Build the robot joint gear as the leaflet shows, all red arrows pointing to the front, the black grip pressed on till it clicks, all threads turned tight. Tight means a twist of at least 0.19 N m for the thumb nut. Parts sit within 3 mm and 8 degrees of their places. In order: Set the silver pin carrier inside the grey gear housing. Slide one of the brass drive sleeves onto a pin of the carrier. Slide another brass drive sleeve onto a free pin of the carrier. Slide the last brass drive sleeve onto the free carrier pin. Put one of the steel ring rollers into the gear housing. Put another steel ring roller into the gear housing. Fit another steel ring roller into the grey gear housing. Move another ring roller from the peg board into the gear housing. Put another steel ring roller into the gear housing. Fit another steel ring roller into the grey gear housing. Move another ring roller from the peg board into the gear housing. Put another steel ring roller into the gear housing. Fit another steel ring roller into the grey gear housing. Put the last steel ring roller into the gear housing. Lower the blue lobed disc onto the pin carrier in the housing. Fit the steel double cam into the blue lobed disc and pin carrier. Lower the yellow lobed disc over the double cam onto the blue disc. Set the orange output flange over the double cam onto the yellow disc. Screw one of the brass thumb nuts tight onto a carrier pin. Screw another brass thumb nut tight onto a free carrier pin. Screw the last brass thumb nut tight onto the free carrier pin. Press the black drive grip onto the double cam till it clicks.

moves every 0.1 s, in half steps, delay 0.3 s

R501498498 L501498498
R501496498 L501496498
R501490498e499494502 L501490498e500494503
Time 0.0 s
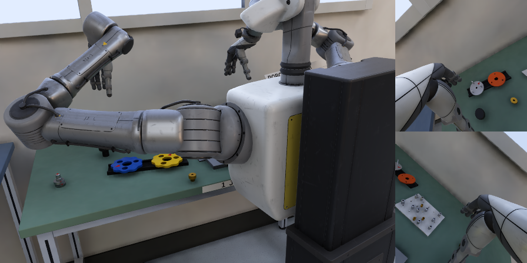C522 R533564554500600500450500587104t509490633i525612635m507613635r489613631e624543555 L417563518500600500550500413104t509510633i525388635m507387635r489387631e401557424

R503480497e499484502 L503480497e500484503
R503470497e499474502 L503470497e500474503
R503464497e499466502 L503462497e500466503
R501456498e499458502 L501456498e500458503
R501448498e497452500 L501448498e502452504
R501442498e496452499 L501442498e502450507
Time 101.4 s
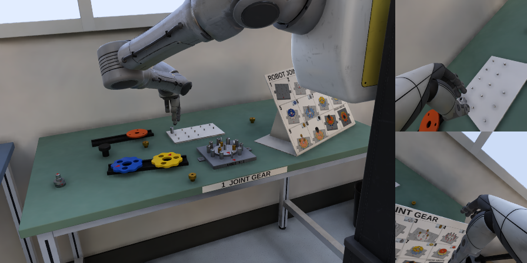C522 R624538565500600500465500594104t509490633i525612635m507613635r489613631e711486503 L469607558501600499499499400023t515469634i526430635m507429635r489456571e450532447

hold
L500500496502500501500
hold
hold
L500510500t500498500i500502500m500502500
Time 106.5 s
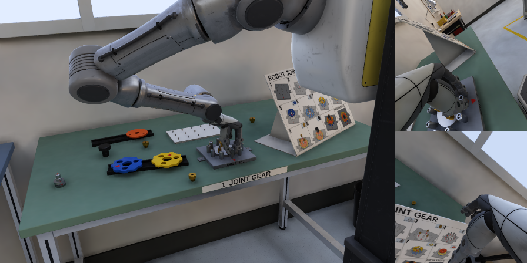C522 R624538565500600500465500594104t509490633i525612635m507613635r489613631e711486503 L521615495504600503419505442004t517460634i526440635m506439635r488453560e440532423

Lt500501500i500499500m500499500
L501498498t500503500i500497500m500496500
L501496498t499504500i499496500m500495500
L501490498t500502500m500494501
L499470497i500499500m500494501e491474508
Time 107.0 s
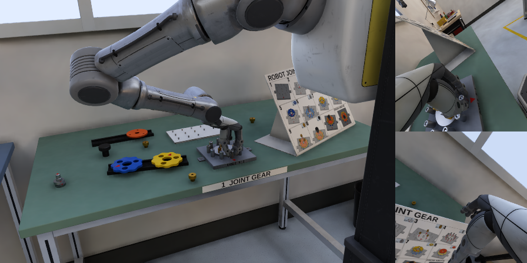C522 R623538565500600500465500594104t509490633i525612635m507613635r489613631e711486503 L521616495505600503419506442008t516462634i526437635m506438635r488453560e440533423

L490452497500502500500t500499500
L454452496498506503500t500499500i500499500m500499500r500502504
L414464492496512507500t500501500i500499500m501501500r500501505
L389480491496514507500r501501506
L383494490495514504500r501501506
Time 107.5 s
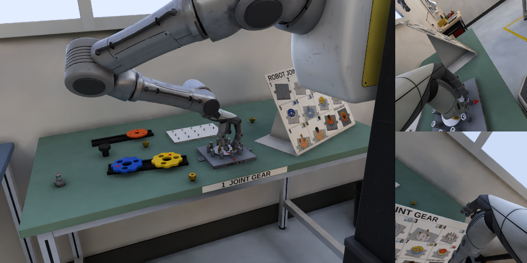C522 R624538565500600500465500594104t509490633i525612635m507613635r489613631e711487503 L519610495504600503418505443015t516464634i526434635m506432635r488453560e438528424

L387500492496514502500r500501505e494394527
L392498495498512503500r500502504e496444502
L394498492499514502500
L389498489497516501500
L384496488498516499500
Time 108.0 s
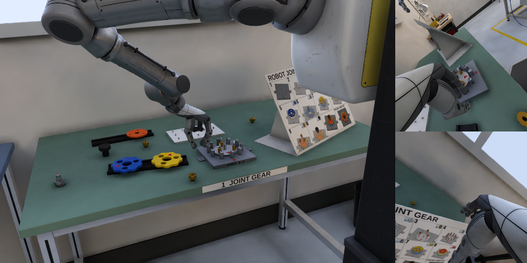C522 R623538565500600500465500594104t509490633i525612635m507613635r489613631e711487503 L491607493500600501412501453016t516466634i526433635m507433635r489456569e433500427

L381498489498516499500
L379500490500514500500e500518493
L380500491499514502500
L382502492499516502500
L388506490499516502500
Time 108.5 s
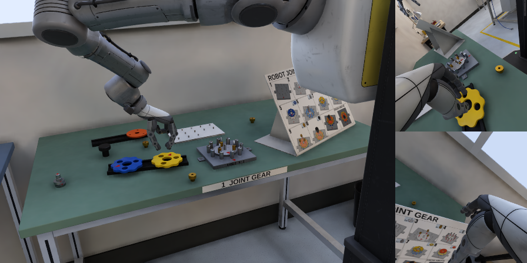C522 R623538564500600500465500594104t509490633i525612635m507613635r489613631e711486503 L461606491501600501406501465016t516466634i526433635m507433635r489457571e431500418

L410516492499512502500
L444530493e511532532
L475528495499502502500
L493514496
L501502498
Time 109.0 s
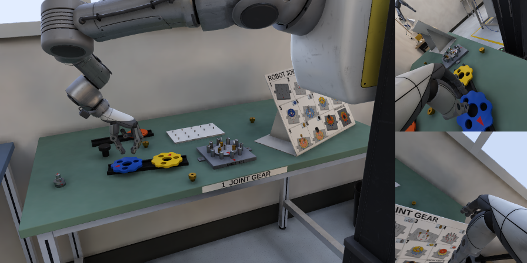C522 R623538565500600500465500594104t509490633i525612635m507613635r489613631e711487503 L434608490501600501403501477016t516466634i526433635m507433635r489457571e432507420

hold
hold
hold
Lt500501500i500499500
Lt499506502i500492502m499504497
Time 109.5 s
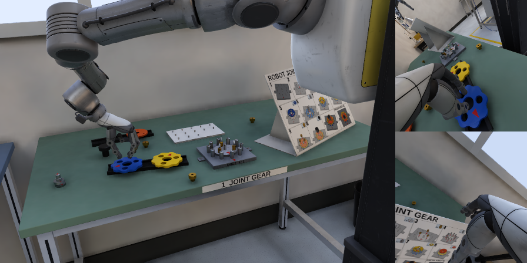C522 R623538564500600500465500594104t509490633i525612635m507613635r489613631e711486503 L432612490500600501403500477016t516466634i526433635m507433635r489457571e433510423

Lt496520503i497477503m498516483
Lt494533501i496465501m499519464
Lt494536497i493465497m501513460
Lt496525496i493478496m501505469
hold
Lm500501493
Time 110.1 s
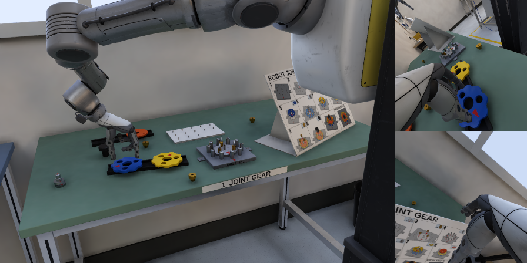C522 R623538565500600500465500594104t509490633i525612635m507613635r489613631e711486503 L432612490500600501403500477048t511492637i523403638m506452606r489457571e433510423

Lm500499495
hold
hold
hold
hold
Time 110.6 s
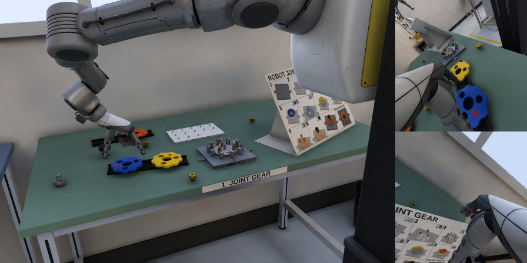C522 R623538565500600500465500594104t509490633i525612635m507613635r489613631e711486503 L432612490500600500403500477073t509510633i516388634m506453582r489457571e433510423

hold
L501514498
L502528501
L502532501
L502526501
L501522498
L502516497
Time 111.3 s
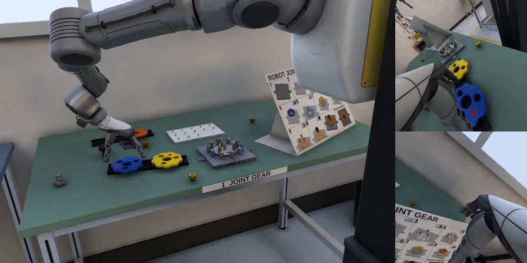C522 R623538564500600500465500594104t509490633i525612635m507613635r489613631e711486503 L432616490500600500403500477073t509510633i516388634m506453581r489457571e434512424

L502508497
hold
hold
hold
Lt501497500i500505501
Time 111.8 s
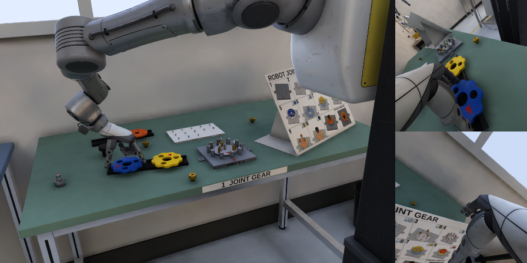C522 R623538565500600500465500594104t509490633i525612635m507613635r489613631e711486503 L432620490500600500403500477073t509510633i516388634m506453581r489457571e435516426

Lt501494501i500508501
Lt501493501i500508501
Lt500497501i500503501
L501498498t500492502i500507502m500500498r500500499
Lt500488502i500512502m501500496r500500497
Lt500487502i500512502
